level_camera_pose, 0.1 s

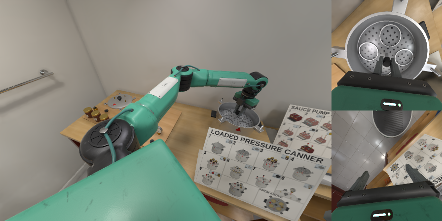R 367 308 -25, 0 100 0, -54 0 84, 110. L 442 459 500, 1 100 -1, 43 -1 -90, 21. Base. Head 57 41. Camera 1453, 0 66 75, 100 0 0
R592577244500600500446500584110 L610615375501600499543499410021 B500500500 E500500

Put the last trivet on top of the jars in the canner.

L610622375501600499543499410000
